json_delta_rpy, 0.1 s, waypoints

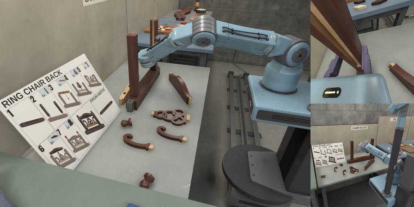R 696 -135 153, 0 -98 -20, -100 0 0, 46. Base. Camera 386 1045 573, 22 -82 -53, -96 -27 1

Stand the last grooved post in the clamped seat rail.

{"arm": {"position": {"x": 0.3, "y": 0.1, "z": 0.8}, "grip": 0.63}, "base": {"forward": 0.0, "left": -0.7, "turn_left": 0.0}}
